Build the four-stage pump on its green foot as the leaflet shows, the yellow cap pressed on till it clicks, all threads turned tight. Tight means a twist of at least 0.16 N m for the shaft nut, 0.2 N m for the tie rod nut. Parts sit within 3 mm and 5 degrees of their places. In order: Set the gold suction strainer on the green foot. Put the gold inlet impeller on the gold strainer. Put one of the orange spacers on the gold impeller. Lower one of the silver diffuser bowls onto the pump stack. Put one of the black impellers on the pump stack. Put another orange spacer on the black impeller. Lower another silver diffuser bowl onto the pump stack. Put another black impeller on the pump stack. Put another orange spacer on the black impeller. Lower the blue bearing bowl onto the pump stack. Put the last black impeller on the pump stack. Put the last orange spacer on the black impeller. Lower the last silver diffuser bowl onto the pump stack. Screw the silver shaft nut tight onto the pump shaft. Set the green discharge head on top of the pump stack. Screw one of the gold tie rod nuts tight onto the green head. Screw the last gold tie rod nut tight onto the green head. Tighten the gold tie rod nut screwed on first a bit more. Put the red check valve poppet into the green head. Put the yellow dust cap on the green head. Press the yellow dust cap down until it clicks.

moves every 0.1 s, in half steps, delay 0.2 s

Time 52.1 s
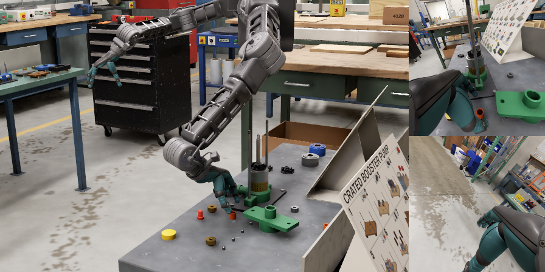C516 R396605801500600500400500497096t515488623i521606624m504606625r487607622e478550873 L516646595541590485465501406035t515487624i516419625m506456574r490460566e538551623

L502504500t500495500i500505500
L502520502
L500536502t500495500i500505500
L500534502t500496500i500504500
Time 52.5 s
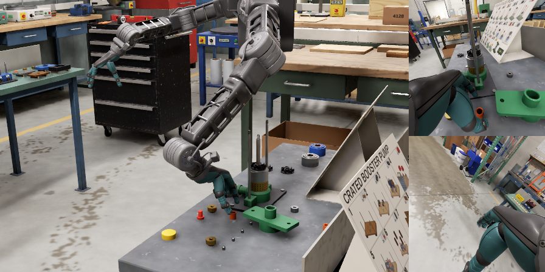C516 R396605801500600500400500497096t515488623i521606624m504606625r487607622e478550873 L516646595540590485465500406033t515486624i516420625m506456574r490460566e538551623

L498518500t500497500i500504500
Lt500497500i500504500
Lt499497500i499504500
Lt499496500i499504500
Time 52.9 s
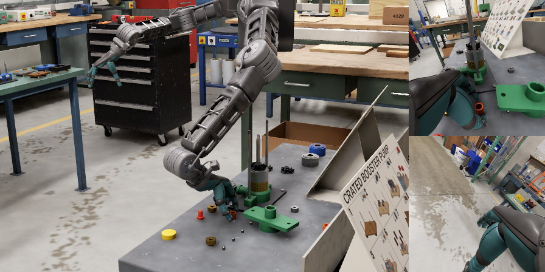C516 R396604801500600500400500497096t515488623i521606624m504606625r487607622e478550873 L516652595540590485465500406024t515480624i516427625m506456574r490460566e536556625

Lt500496500i500504500
Lt500496500i500505500
L500500500t500496500i500505500
Lt500496500i500505500
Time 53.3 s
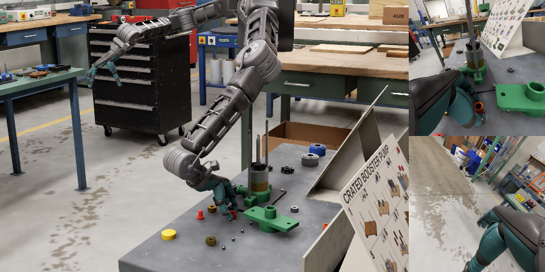C516 R396604801500600500400500497096t515488623i521606624m504606625r487607622e478550873 L516652595540590485465500406017t515476624i515431625m506457574r490460566e536556625

Lt500496500i500505500
Lt500496500i500505500
Lt500496500i500505500
Lt500496500i501506500
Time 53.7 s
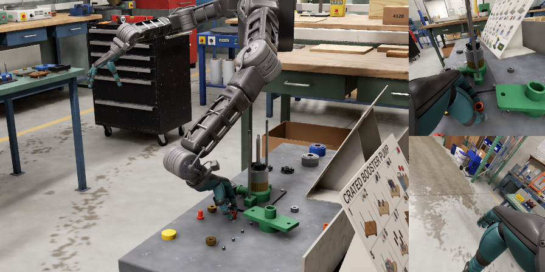C516 R396604801500600500400500497096t515488623i521606624m504606625r487607622e478550873 L516652595540590485465500406010t515471624i515437626m506457574r490460566e536556625

Lt500499500i500502500
Lt501496499i501504498r500500499
Lt501492498i501508497m500500497r500500497
Lt501488497i502511496
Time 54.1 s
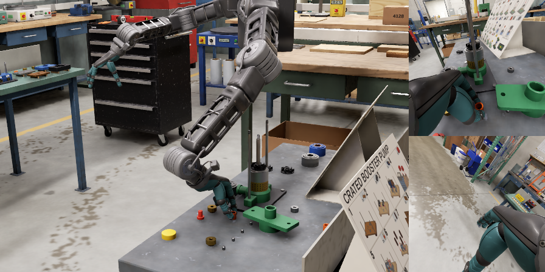C516 R396604801500600500400500497096t515488623i521606624m504606625r487607622e478550873 L516652595540590485465500406006t515470625i516441626m506456574r490460566e536556625

Lm500500497r500500497
Li502511497m500500497r500500497
Lm500500497
L500486502m500500497r500500497
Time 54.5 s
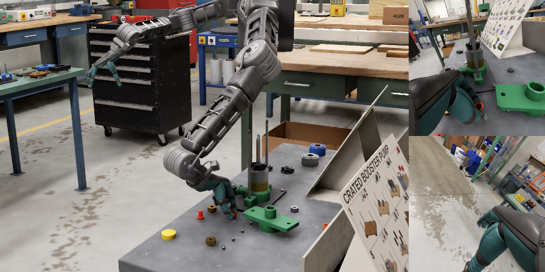C516 R396604801500600500400500497096t515488623i521606624m504606625r487607622e478550873 L516652595540590485465500406005t515468624i516442625m506456571r490460562e536556625

L499466504
L499446512t501488496i501511496m500500497r500499497
L497434524
L499426541500500500500m500500497r500499498
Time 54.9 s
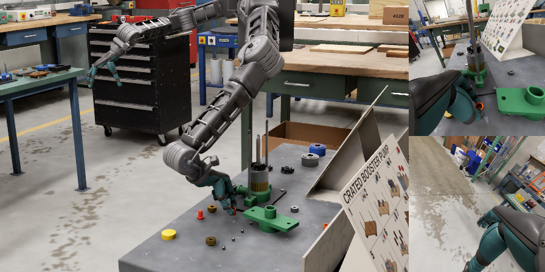C516 R396604801500600500400500497096t515488623i521606624m504606625r487607622e478550873 L515648595540590485465500406005t515469624i516442626m506456568r490459559e538553623

L500422555
L509418563502502500500t502489497m500499497r500499499
L515418565
L523416562e508380510
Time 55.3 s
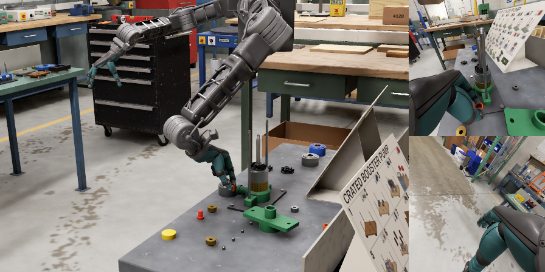C516 R396605801500600500400500497096t515488623i521606624m504606625r487607622e478550873 L516633604540590484464499407005t515468624i516442626m506456565r490458557e542534619

L530416560502500500500
L538416551
L544418544500502498500
L550424535
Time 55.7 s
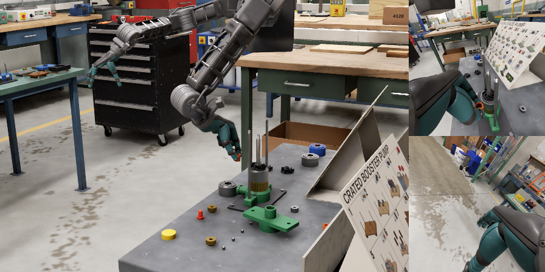C516 R396604801500600500400500497096t515488623i521606624m504606625r487607622e478550873 L521616617539590484463499407005t516469624i516442626m506455563r490458556e543509621

L554434526
L550456515
L542478505502500500500
L525494499
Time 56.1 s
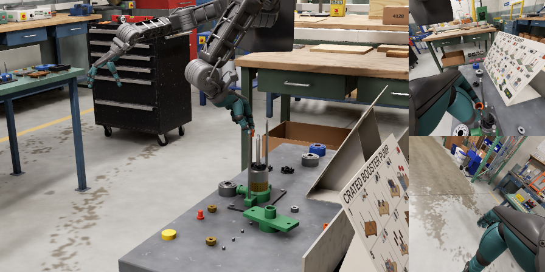C516 R396605801500600500400500497096t515488623i521606624m504606625r487607622e478550873 L531601623540590483462499408005t516469624i516442626m506455563r490458556e547490628

hold
hold
hold
L500510500500500498500
L498520500
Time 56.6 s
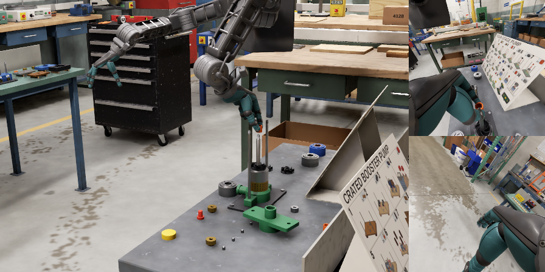C516 R396604801500600500400500497096t515488623i521606624m504606625r487607622e478550873 L536600623539590484462500408005t516469624i516442626m506455563r490458556e550485630

L498526502500500498500
L498526500
L500526500
L500530500e488518489
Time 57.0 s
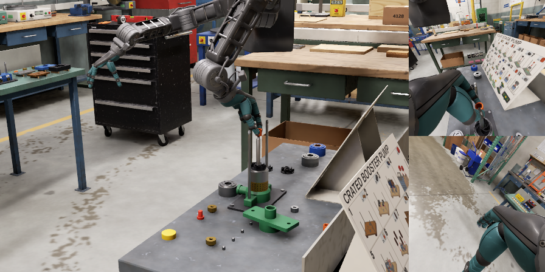C516 R396604801500600500400500497096t515488623i521606624m504606625r487607622e478550873 L535603624540590484462501408005t516469624i516442626m506455563r490458556e549488629

L500542500
L500558500
L500566500
L500566500
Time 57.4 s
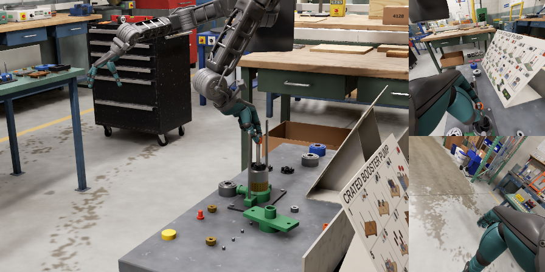C516 R396604801500600500400500497096t515488623i521606624m504606625r487607622e478550873 L535609623541590484462501408005t516469624i516442626m506455563r490458556e546493626

L500550500
L500534500
L500516500
hold
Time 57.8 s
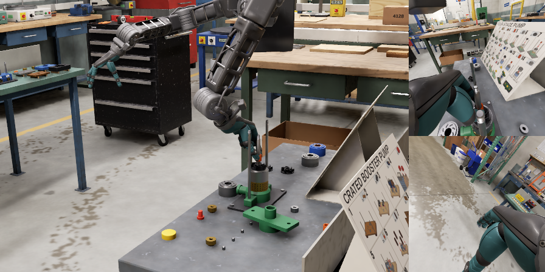C516 R396605801500600500400500497096t515488623i521606624m504606625r487607622e478550873 L535622624541590484462501408005t516469624i516442626m506455563r490458556e545504622

hold
L500500500t500493498i501506498
L500498500t500499500i500501500
Lt500502500i500498500
L498496502t500504500i499497500
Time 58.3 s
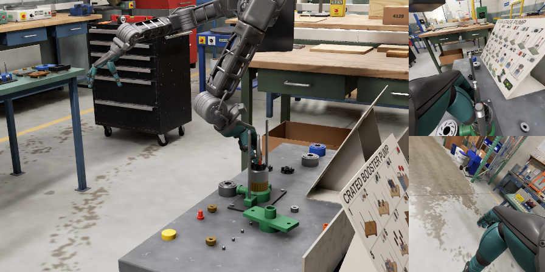C516 R396605801500600500400500497096t515488623i521606624m504606625r487607622e478550873 L535624623541590484462501408006t516469624i516442626m506455563r490458556e545506622

L484488507t500508500i499490500m500500502r500501501
L468482514t500519500i500479500m500499504r500501505
L458488522498496498500t500523500i500474500m500500505r500501505
L457504528497494495500t499517500m500502507r500501506
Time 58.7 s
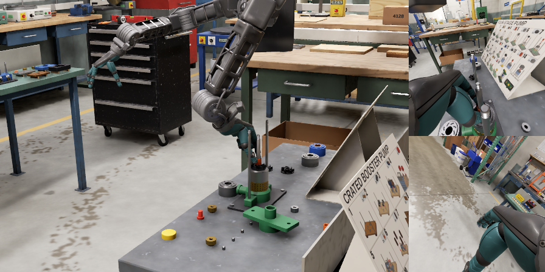C516 R396605801500600500400500497096t515488623i521606624m504606625r487607622e478550873 L533622624541590484462501408016t516475624i515434626m506455564r490458557e545505622

L458536534496486489500m500502507r500501505
L457566540494480482500t500502500
L448584540494476478500m500500503r500500502
L442584532494478478500
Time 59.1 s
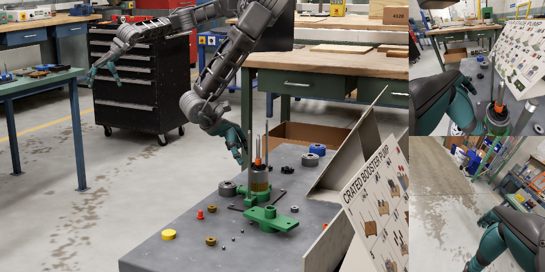C516 R396605801500600500400500497096t515488623i521606624m504606625r487607622e478550873 L525626630546587485468500405046t515495625i515412626m506457572r490460565e544511620

L448568521497484485500
L464548513
L481524504498498500500
hold
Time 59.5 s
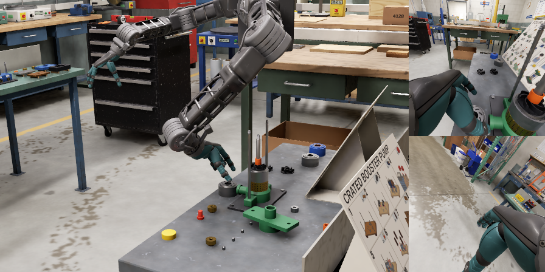C516 R396604801500600500400500497096t515488623i521606624m504606625r487607622e478550873 L515640637559580490482501402046t515495625i515411626m506457574r490460566e541540620

hold
L500500500
L502504500t500495500i500504500
L500526500t500489500i500510500
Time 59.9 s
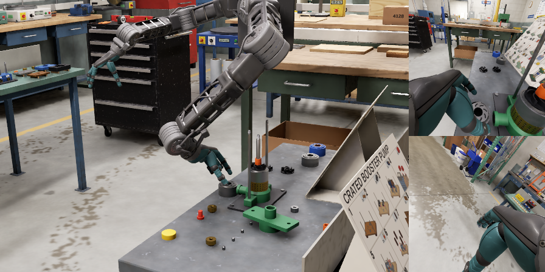C516 R396604801500600500400500497096t515488623i521606624m504606625r487607622e478550873 L514642637559580489482500402046t515495625i515411626m506457574r490460566e540545621

L500546500t500489500i500510500
L500542502t500499500i500501500
L500522502t499494499i500506499m500500499r500500499
Lt499491499i501508499m500500497r500500497
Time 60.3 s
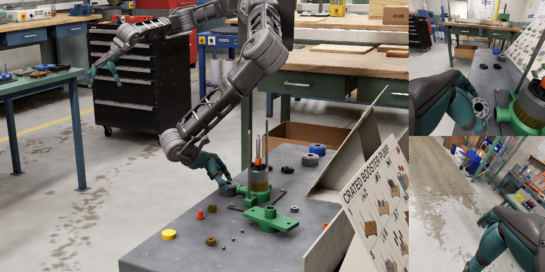C516 R396605801500600500400500497096t515488623i521606624m504606625r487607622e478550873 L514648637559580489482500402035t516488625i515419626m506457574r490460566e540549622

L500502500t500490499i501509499
Lt500488499i501511499m500500497r500500497
Lt500487499i501512499m500500497r500500497
L500498500t500486498i501514498m500500497
L502480500t500485498i501515498m500500497r500499498
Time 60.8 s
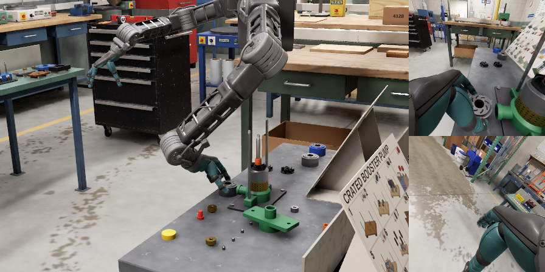C516 R396605801500600500400500497096t515488623i521606624m504606625r487607622e478550873 L514650637559580489482500402034t516487624i515420625m506457571r490459563e540551623

L502456500t500484498i501516498m500500497r500499498
L503426497500504500500t501483498i501517498r500499498
L507406495500510500500t502481497i502518497m500499498r500499498
L512396492500514500500t503480497i502519497m500499498r500499498
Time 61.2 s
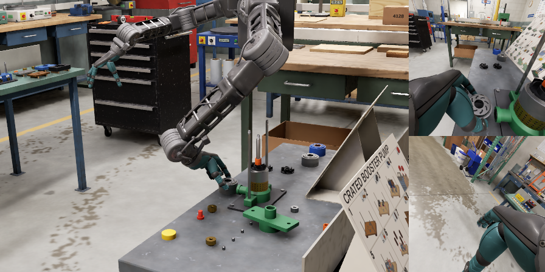C516 R396604801500600500400500497096t515488623i521606624m504606625r487607622e478550873 L514646637559580489482500402033t515487624i515420625m506456567r490459560e540547622

L516394491502516498500t502479497i502520497m500499498
L521396488502518498500
L523398487500520498500
L529400482500520500500
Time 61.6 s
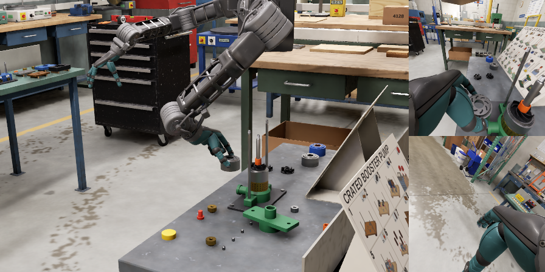C516 R396604801500600500400500497096t515488623i521606624m504606625r487607622e478550873 L516626636557580484473500404034t515486624i515420625m506455564r490457557e542528619

L533406479500518500500
L538420476500516498500
L542438474500514498500t502479497i502521497m500500499r500499499
L545460473500510498500
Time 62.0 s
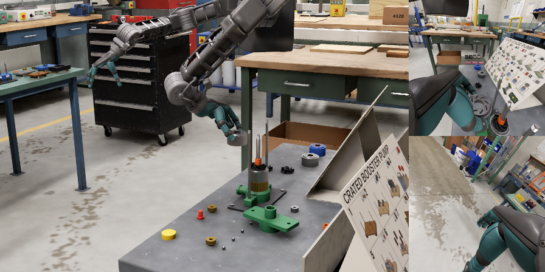C516 R396604801500600500400500497096t515488623i521606624m504606625r487607622e478550873 L522606632554580476460500408034t515486624i515420625m506455564r490457557e544506621

L545478473500508500500
L542494474500506500500
L535504479500504498500
L521506488500502498500
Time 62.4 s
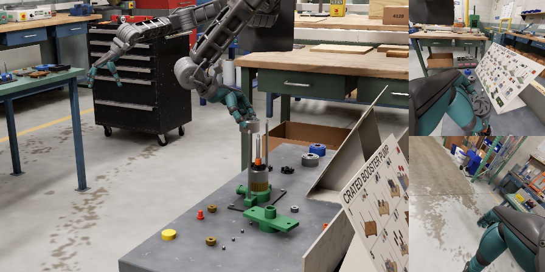C516 R396605801500600500400500497096t515488623i521606624m504606625r487607622e478550873 L530597626553580472452500412034t515486624i515420626m506455563r490456556e547494626

hold
hold
hold
L500522500
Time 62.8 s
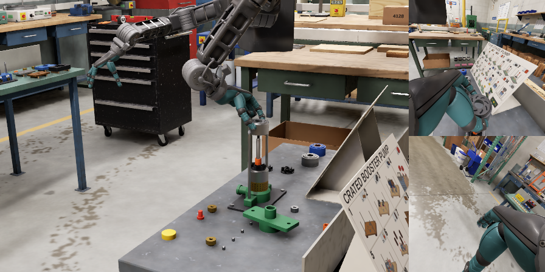C516 R396604801500600500400500497096t515488623i521606624m504606625r487607622e478550873 L535598623552580471451501413034t515486624i515420626m506455563r490456556e548492627

L500546498
L500570498
L500580500
L500582500
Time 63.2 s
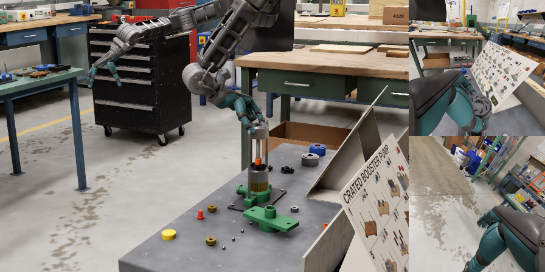C516 R396605801500600500400500497096t515488623i521606624m504606625r487607622e478550873 L535602623552580471451500413034t515486624i515420626m506455563r490456556e547496625

L500574500
L500554500
L500538500
L500526500
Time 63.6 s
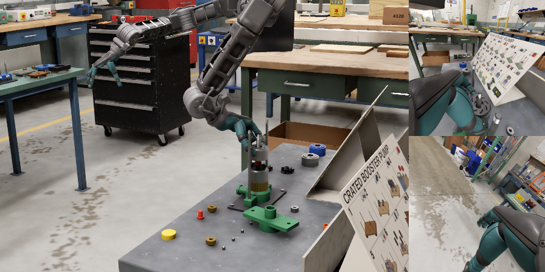C516 R396604801500600500400500497096t515488623i521606624m504606625r487607622e478550873 L535618623553580471451501413034t515486624i515420626m506455563r490456556e544509621

L500522500
L498512500
L498504500
hold
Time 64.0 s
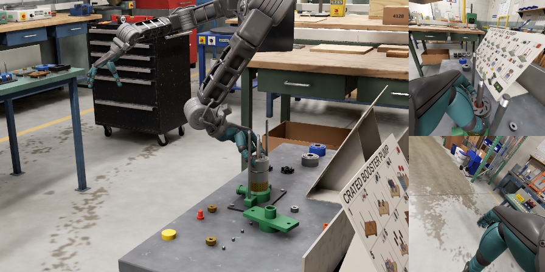C516 R396604801500600500400500497096t515488623i521606624m504606625r487607622e478550873 L535625623553580471451501413034t515486624i515420626m506455563r490456556e544516620

hold
Lt501489499i501511499
Lt499500500i500500501
L500498500t500502500i500498500
L498496502t500504500i500496500
L486490509t500509500i500492499m500501503r500501502
L472484516m500500506r500501505
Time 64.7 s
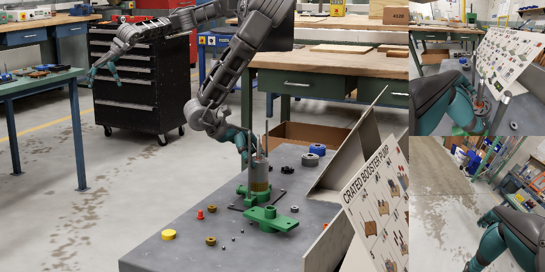C516 R396605801500600500400500497096t515488623i521606624m504606625r487607622e478550873 L535625623552580471451500413037t516488625i515418626m506455563r490456556e544516620

L468486526t499504500i500496500m500500506r500501505
L474492533500498500500m500500506r500501505
L485504548500494500500i500501500m500501505r500501504
L494518566500488500500m500501504r500502504
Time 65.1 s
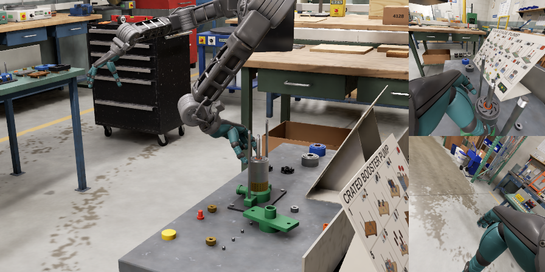C516 R396604801500600500400500497096t515488623i521606624m504606625r487607622e478550873 L530623627552580471451500413048t515496625i515410626m506456569r490458561e544516619

L504532583500482500500
L515538591500478500500r500501502
L523540593500474500500
L527540594500470500500
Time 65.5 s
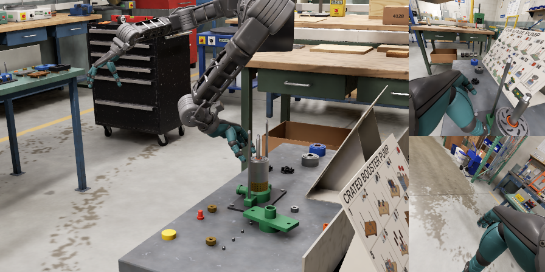C516 R396604801500600500400500497096t515488623i521606624m504606625r487607622e478550873 L530627641555580475459500409046t515495625i515411625m506457574r490460565e543520619

L531538593500470500500
L533536591502470500500
L536536590502470502500
L536538590500472502500
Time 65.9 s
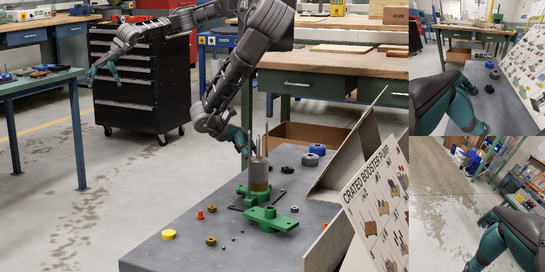C516 R396604801500600500400500497096t515488623i521606624m504606625r487607622e478550873 L536635661559580486478500402046t515495625i515411625m506457574r490460566e543525619

L539538586500478500500
L536538579502482500500
L526536561
L516532538500496502500
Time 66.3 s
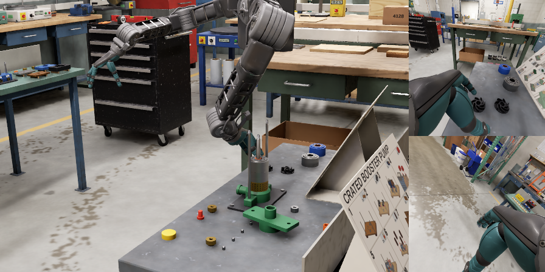C516 R396604801500600500400500497096t515488623i521606624m504606625r487607622e478550873 L544642679560580497496500400046t515495625i515411625m506457574r490460566e544531619

L506520518
hold
hold
hold
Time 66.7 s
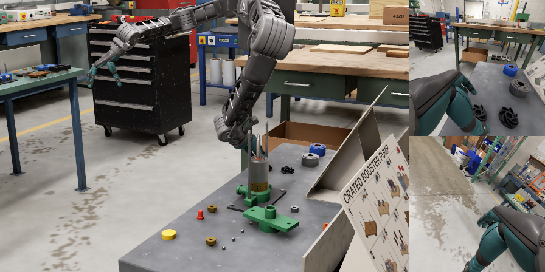C516 R396604801500600500400500497096t515488623i521606624m504606625r487607622e478550873 L547648686560580499499500400046t515495625i515411625m506457574r490460566e545538620

L500518500t500496500i500506500
L500534500t500490500i500512500
L500532500t500490500i500512500
L500516500t500490500i500512500
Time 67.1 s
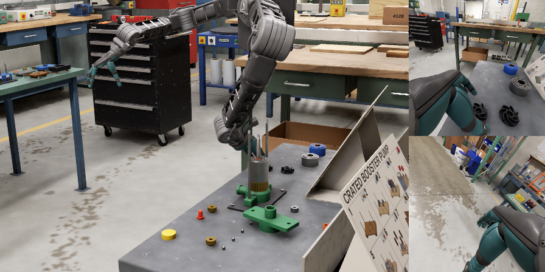C516 R396604801500600500400500497096t515488623i521606624m504606625r487607622e478550873 L547650686560580499499500400042t515493625i515415625m506457574r490460566e545539620

L498506498500500500500t500491500i500505500
L500502500t499491500i500505500
Lt499500499i500504499
Lt499495498i501511498m500500499r500500498
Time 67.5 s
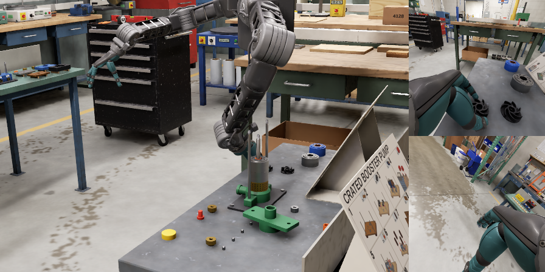C516 R396604801500600500400500497096t515488623i521606624m504606625r487607622e478550873 L547653686560580500499500400026t516483625i515426626m506457574r490460566e545544621

Lt500489498i502516497m500500497r500500497
Lt500485498i502515497m500500497r500500497
L500498500t500483497i502515496m500500497r500500497
L500480500t500483497i502516496m500500497r500500497
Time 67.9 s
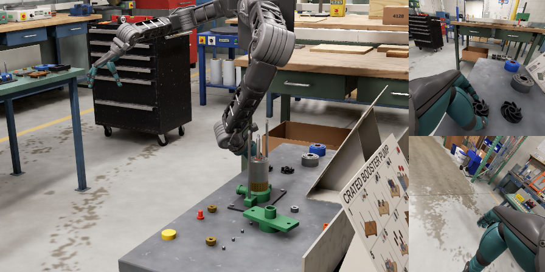C516 R396605801500600500400500497096t515488623i521606624m504606625r487607622e478550873 L547653686560580500499500400025t516483624i515430625m506457572r490460564e545544621

L498462498500502500500t500486497i501513497m500500497r500500497
L490452479500504500500t500491499i500508499m500500497r500500497
L482452461500506500500t500492499i500507499m500500497r500499497
L474448439500510500500m500500497
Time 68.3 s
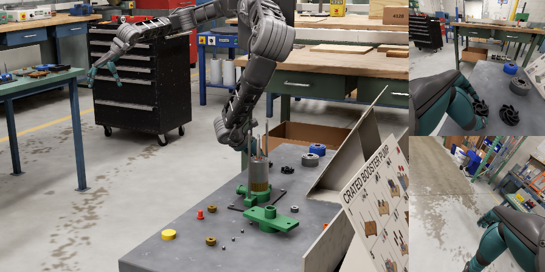C516 R396604801500600500400500497096t515488623i521606624m504606625r487607622e478550873 L547648685560580499498500400024t516483624i515430625m506457568r490460560e545540620

L471444424500516500500t500493499m500499498r500499499
L469440417500518500500r500498499
L469438417500520498500t501492499i502509498
L470434420500522498500t501490499i502511498m500499499
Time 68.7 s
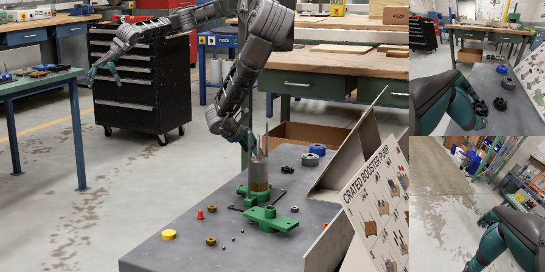C516 R396604801500600500400500497096t515488623i521606624m504606625r487607622e478550873 L541637672559581494490500401025t516483624i514429625m506456565r490459558e544528619

L474432421500524498500t501488498i502512497r500500499
L477430419500524500500t500486498i501513497r500500499
L481428420500522500500t501484498i502514497m500500499
L483428420500522500500t501483497i502516496
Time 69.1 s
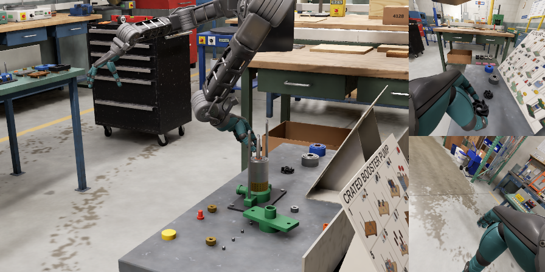C516 R396604801500600500400500497096t515488623i521606624m504606625r487607622e478550873 L535624656558580485474500403025t516483624i515430625m506455564r490457556e544516620

L488430422498522498500
L492432423498520498500
L500438424500516500500t501486498i502514497
L508454434500512500500t501488498i502512497
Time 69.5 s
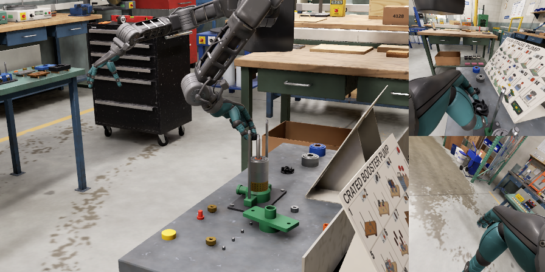C516 R396604801500600500400500497096t515488623i521606624m504606625r487607622e478550873 L532609639555580476460500408025t516482624i515430625m506455563r490457556e545504622

L515470448500508500500t500493499i501507499
L520488463500506498500
L522500474m500500501r500500501
L516504485498502500500
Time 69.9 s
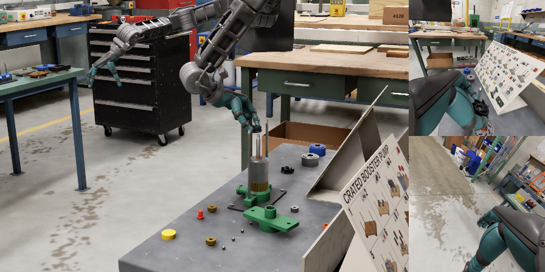C516 R396605801500600500400500497096t515488623i521606624m504606625r487607622e478550873 L533600626552581472453500412026t516483624i515429625m506455563r490457556e547495625

L506502493498502500500
hold
hold
L500512500
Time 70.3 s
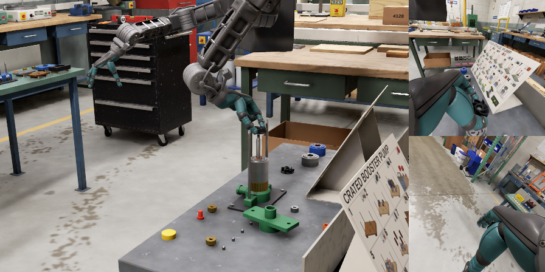C516 R396605801500600500400500497096t515488623i521606624m504606625r487607622e478550873 L536601624552580471451500413026t516483624i515429626m506455564r490457557e547494626

L500522500
L500528502
L498528502
L498532500
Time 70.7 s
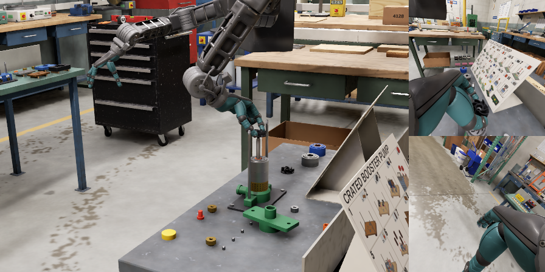C516 R396605801500600500400500497096t515488623i521606624m504606625r487607622e478550873 L535604624553580471451500413026t516483624i515429626m506455564r490457557e547496625

L500536500
L500550500
L500560500
L500556500
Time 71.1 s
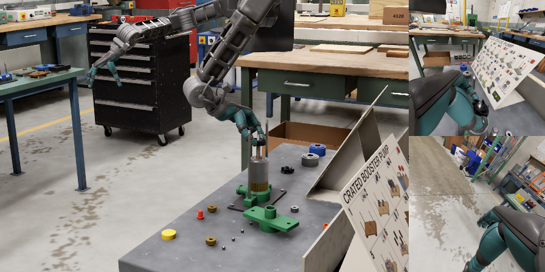C516 R396604801500600500400500497096t515488623i521606624m504606625r487607622e478550873 L535611624553580471451500413026t516483624i515429626m506455564r490457557e546502623

L500538500
L500518500
hold
Lt499492499i501509498
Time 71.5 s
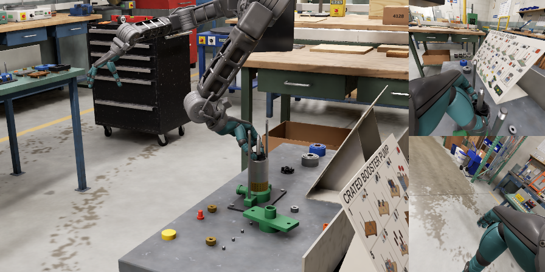C516 R396604801500600500400500497096t515488623i521606624m504606625r487607622e478550873 L535620624553580471451500413026t516483624i515429626m506455564r490457557e544511620

Lt499490499i501511498
Lt499492499i501509498
L500500500t500497500i500503500
Lt500501500i500498500
L500498500t500503500i500496500
L500494500t500505500i500495500
L495478503t499507500i500490500m500501505r500502504
